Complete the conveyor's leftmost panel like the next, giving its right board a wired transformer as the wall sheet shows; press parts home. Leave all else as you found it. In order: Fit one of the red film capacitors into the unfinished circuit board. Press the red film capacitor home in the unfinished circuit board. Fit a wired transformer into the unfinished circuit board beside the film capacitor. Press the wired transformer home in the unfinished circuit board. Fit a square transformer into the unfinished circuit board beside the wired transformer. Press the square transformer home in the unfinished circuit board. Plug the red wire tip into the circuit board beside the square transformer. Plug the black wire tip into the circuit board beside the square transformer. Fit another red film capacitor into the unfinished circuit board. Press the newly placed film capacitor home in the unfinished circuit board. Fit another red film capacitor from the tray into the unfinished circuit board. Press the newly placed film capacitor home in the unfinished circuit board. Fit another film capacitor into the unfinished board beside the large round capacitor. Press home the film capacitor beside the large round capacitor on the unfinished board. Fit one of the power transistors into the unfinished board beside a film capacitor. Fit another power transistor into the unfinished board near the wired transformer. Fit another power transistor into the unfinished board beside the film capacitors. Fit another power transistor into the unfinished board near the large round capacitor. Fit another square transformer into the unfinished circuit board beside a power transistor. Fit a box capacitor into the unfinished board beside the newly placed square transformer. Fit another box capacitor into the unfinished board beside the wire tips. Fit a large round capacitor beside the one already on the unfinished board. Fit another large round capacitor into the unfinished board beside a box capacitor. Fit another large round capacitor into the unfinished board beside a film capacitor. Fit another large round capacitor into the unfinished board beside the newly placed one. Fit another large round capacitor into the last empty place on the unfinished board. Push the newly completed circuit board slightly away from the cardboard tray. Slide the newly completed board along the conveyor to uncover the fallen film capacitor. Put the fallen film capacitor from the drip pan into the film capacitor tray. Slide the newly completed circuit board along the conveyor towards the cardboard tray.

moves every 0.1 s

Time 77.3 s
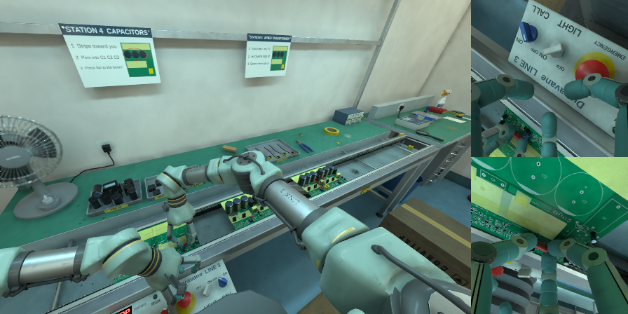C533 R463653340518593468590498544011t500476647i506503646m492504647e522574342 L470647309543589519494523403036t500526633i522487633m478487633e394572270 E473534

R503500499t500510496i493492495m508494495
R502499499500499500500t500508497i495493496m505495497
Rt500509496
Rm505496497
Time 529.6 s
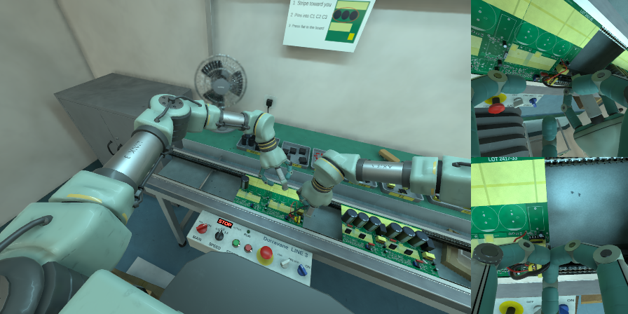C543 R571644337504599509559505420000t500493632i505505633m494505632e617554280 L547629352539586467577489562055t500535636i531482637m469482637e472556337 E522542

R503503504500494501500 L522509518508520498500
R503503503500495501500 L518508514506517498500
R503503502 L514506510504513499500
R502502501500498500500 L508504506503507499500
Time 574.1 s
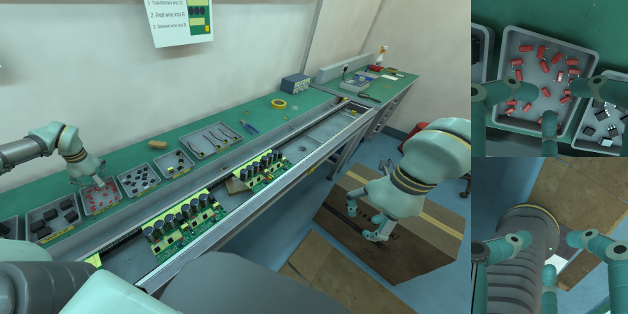C542 R585602303500600501565501424044t500469646i526515646m474515647e639527252 L369640358491599507506494600035t500532634i518490633m480488633e378560285 E522542

L511504489496499495500t500493499i498501500m504503500
L511504489496499496500t500495500
L511504489496498496500t500495500m502501500
L512504489496498496500t500496500
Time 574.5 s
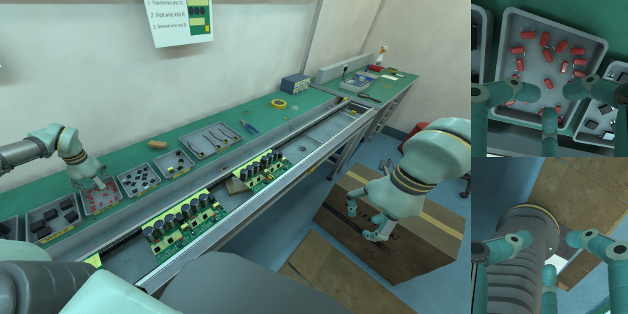C542 R585602303500600501565501424044t500469646i526515646m474515647e639527252 L372641355497600503503497600025t500523633i516491633m484491633e378560284 E522542

L511504490496499496500t500497499i497502498m503501498
L509503491497499497500t500497500i499500500m501500500
Lt500498499i497502499m503502499
L506501495498500499500t500495498i494503497m506504497
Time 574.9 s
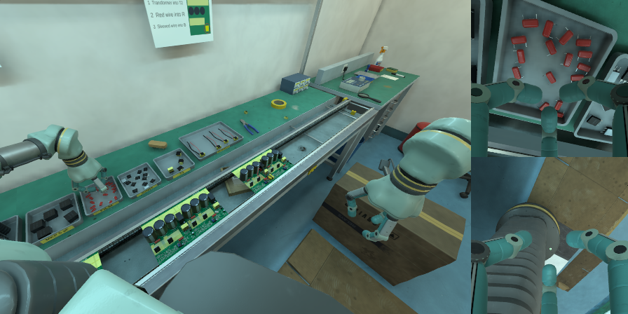C542 R585602303500600501565501424044t500469646i526515646m474515647e639527252 L374642353499600501501499600019t500520632i514492632m486492632e378560284 E522542

Lt500498501i501499501m499500501
Lt500499501
Li504498502
hold
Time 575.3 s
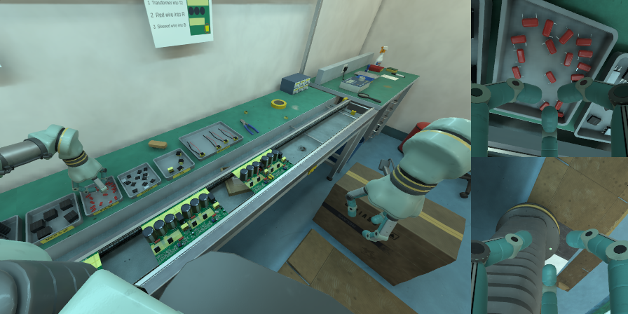C542 R585602303500600501565501424044t500469646i526515646m474515647e639527252 L374642353499600500501500600020t500518633i516491633m485491633e378560284 E522542

Lm499499500
L506500497
hold
hold
L506501496
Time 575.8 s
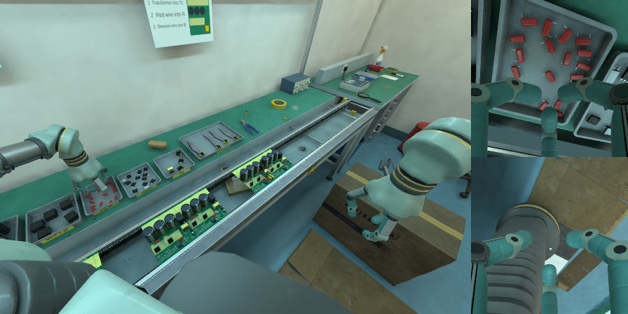C542 R585602303500600501565501424044t500469646i526515646m474515647e639527252 L374642353499600500501500600020t500518633i516491633m484491633e378560285 E522542

hold
hold
hold
L503510496499505499500
L502519496499509499500
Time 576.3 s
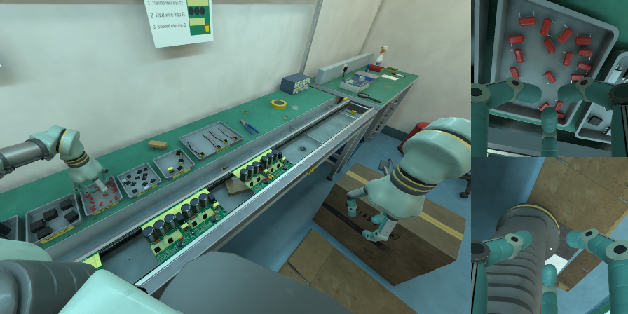C542 R585602303500600501565501424044t500469646i526515646m474515647e639527252 L374644353500600500505500600020t500518633i516491633m484491633e378560285 E522542

L502524496499510499500
L503521496499508499500
L504516495
L504511495
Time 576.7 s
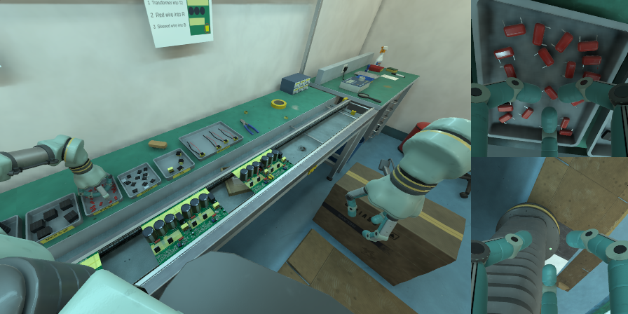C542 R585602303500600501565501424044t500469646i526515646m474515647e639527252 L373652353501600500513500599021t500518633i516491633m484491633e379559288 E522542

L505507494498501500500
L504505494
hold
L504501495
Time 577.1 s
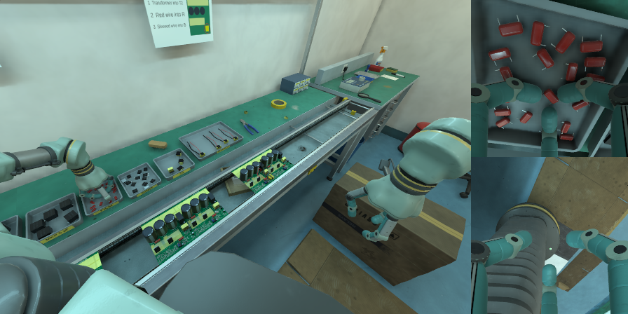C542 R585602303500600501565501424044t500469646i526515646m474515647e639527252 L374653353501600500513500599020t500518633i516491632m484491633e380559290 E522542

hold
hold
hold
hold
Lt500501500i501500501
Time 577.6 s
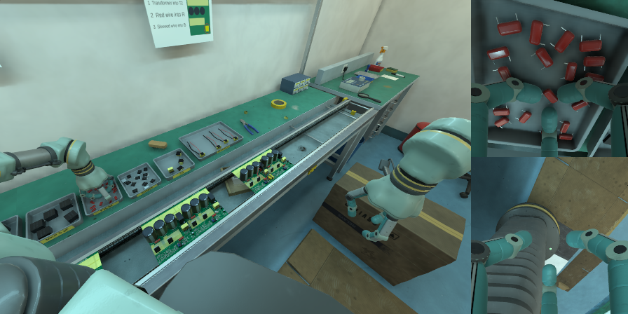C542 R585602303500600501565501424044t500469646i526515646m474515647e639527252 L374653353501600500513500599020t500518632i516491632m484491633e380559290 E522542

hold
L500500494499502502500
Lt500501501
Lt500498501i498501501m502501500
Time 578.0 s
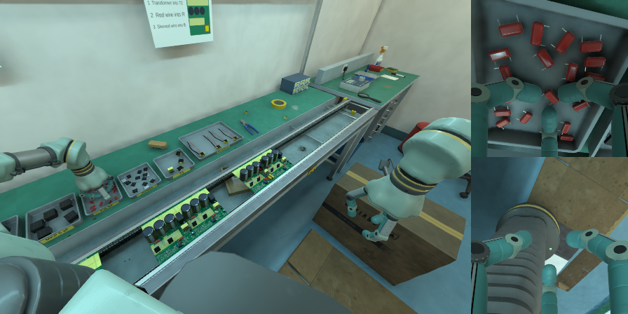C542 R585602303500600501565501424044t500469646i526515646m474515647e639527252 L373653353500600500514500599021t500519632i516491633m484491633e380559289 E522542

Lt500495500i496502500m504503500
Li496502500
Lt500495500i495503500m504503500
Lt500501500i499500500m501500500
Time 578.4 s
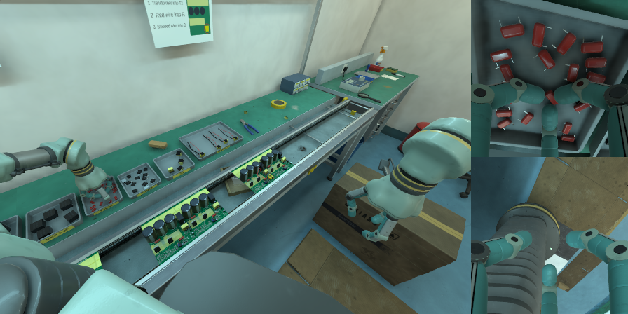C542 R585602303500600501565501424044t500469646i526515646m474515647e639527252 L373653353500600500514500599013t500514633i513493633m487493633e380559289 E522542

Lt500499499i497502498m503501498
Lt500498498i496502496m504502496
Lm504502497
Li496502498m504503498
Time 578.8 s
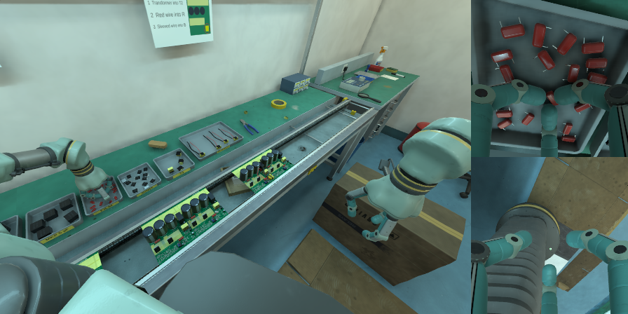C542 R585602303500600501565501424044t500469646i526515646m474515647e639527252 L373654353500600500514500599011t500514632i511493632m488493632e380559289 E522542

L504499495t500497499
hold
hold
R500498503501503502500 L504496495
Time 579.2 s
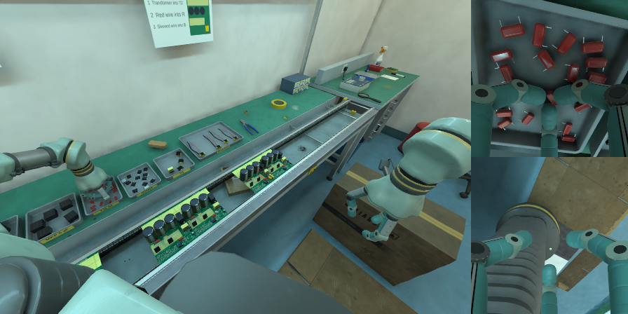C542 R585602303500600501565501424044t500469646i526515646m474515647e639527252 L373653353500600500514500599011t500514632i511493632m489493632e380559289 E522542

R497495504501507504500 L505491495499500500500
R496492505502509506500 L505484496
R496492505502510507500 L505478496
R496492505502509507500 L506475496
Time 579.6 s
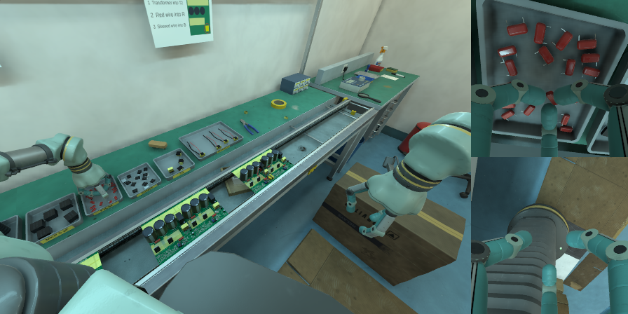C542 R582599304494600503557506418044t500469646i526515646m474515647e640527250 L373648353500600500514500599011t500514632i511493632m489493632e379559287 E522542

R496492505501509507500 L511474495
R496492505501509506500 L524472494
R496492506501510506500 L539470492
R496492506501510507500 L551470491499502499500
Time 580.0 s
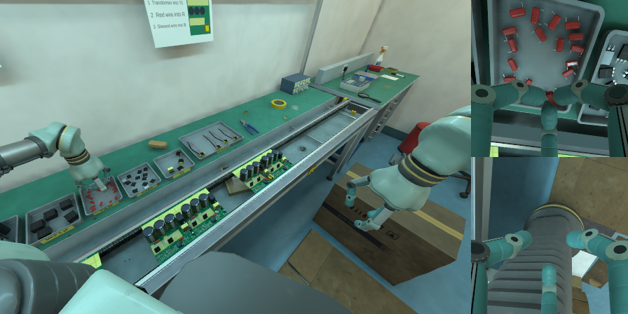C542 R580596305487599505548511413044t500469646i526515646m474515647e641529248 L378639352500600500514500599011t500514632i511493632m489493632e377560283 E522542

R496492506501509507500 L556472490499504498500
R496492505500509507500 L559475491498510496500
R495492505500509507500 L560479491497515494500
R495492505500509507500 L560481491497519493500
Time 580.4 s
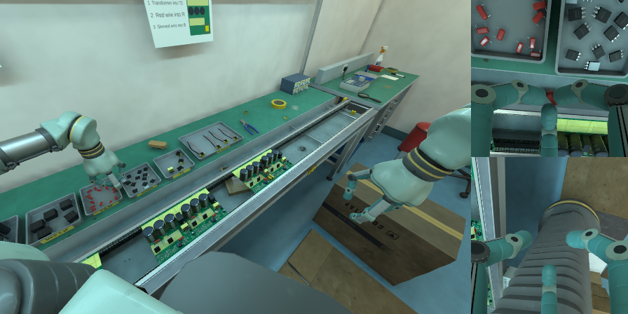C542 R577592307479597509534516407044t500469646i526515646m474515647e642530247 L400628349504600499524500597011t500514632i511493632m489493632e377559284 E522542

R495492505500509507500 L560481491498520492500
R496492505500509507500 L560481491498520491500
R496492505500509507500 L561481491499520491500t500498499i497503497m503504497
R496492506500509507500 L561481491499520491500
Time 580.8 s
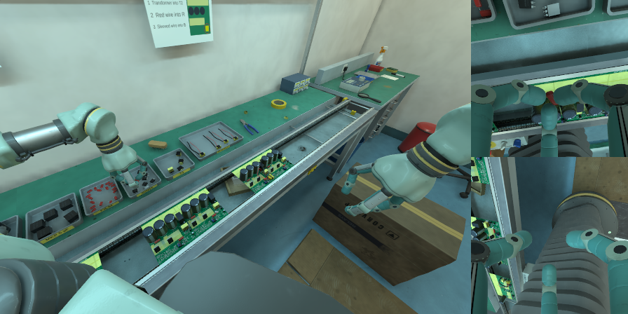C542 R574589308473596511523518404044t500469646i526515646m474515647e643531246 L419621345512599496545498589011t500514632i511493632m489493632e380556290 E522542

R496492506499509507500 L561481491500520491500
R496492505499509508500 L560482491500520491500
R496493505499509508500 L560482491501520491500
R496493505499508508500 L561482491501519490500
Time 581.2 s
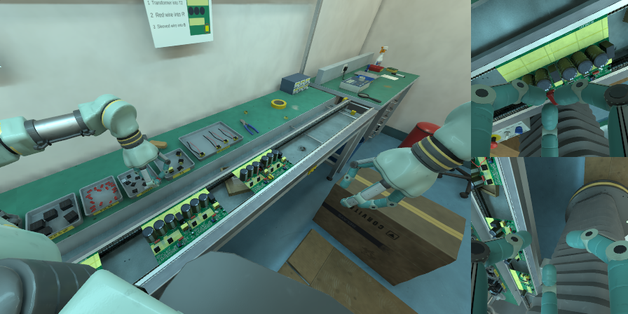C542 R572585310465593514510519402044t500469646i526515646m474515647e644533245 L440614342521597492566492574011t500514632i511494632m488494632e385553299 E522542

R496492505499508507500 L561481492501519490500
R496492505498508507500 L560482492502519490500
R496492505498508508500 L560482492503519490500e511493513
R496493505498508508500 L560482491503518489500
